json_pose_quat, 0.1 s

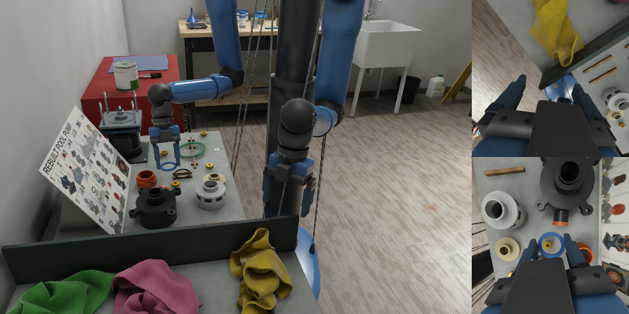R 356 -195 114, 21 27 -94, 78 -62 0, 53. L 409 265 193, 12 2 -99, 0 -100 -2, 94. Base. Camera 1044 562 724, -71 -50 -50, -58 81 1
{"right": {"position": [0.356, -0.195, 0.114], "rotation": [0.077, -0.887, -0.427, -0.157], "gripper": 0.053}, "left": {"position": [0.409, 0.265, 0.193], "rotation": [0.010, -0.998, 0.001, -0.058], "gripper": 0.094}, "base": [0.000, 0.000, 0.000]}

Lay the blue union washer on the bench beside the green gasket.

{"right": {"gripper": 0.047}, "base": [0.000, 0.000, -0.004]}
